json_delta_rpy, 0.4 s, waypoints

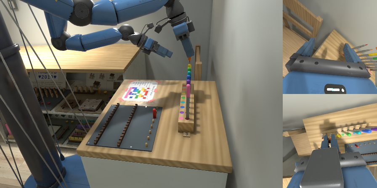R 666 136 1012, 34 0 -94, 0 -100 0, 11. L 551 310 950, 82 18 -54, 38 -88 29, 94. Base. Camera 676 -674 1273, -24 85 -48, 97 22 -9

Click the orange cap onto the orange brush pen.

{"right": {"position": {"x": 0.1, "y": 0.1, "z": -8.2}, "rotation": {"roll": 0.0, "pitch": 0.0, "yaw": -0.5}, "grip": 0.00}, "left": {"position": {"x": 0.0, "y": -0.1, "z": 0.3}}, "base": {"forward": 0.1, "left": 0.0, "turn_left": 0.0}}
